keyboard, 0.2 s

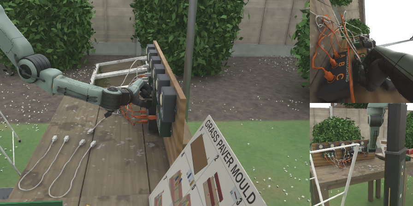R -3 476 1176, 73 57 39, -9 -49 87, 1, tips 21 43 128, 24 71 131, 8 54 75, -13 51 67. Base. Camera 613, 1 38 92, 100 -3 0

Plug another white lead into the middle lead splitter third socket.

> d2 f1 x1
